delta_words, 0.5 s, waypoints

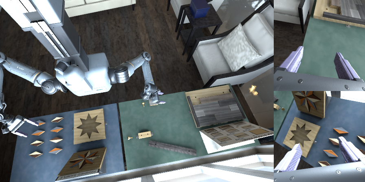R -770 989 161, 51 82 -27, -70 20 -69, 94. L 195 1242 481, 78 62 11, 15 0 -99, 79. Base. Camera 1331, -3 91 41, 100 4 0

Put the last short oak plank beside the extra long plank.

R right 1 L right 1 tipaway 0 B500416499
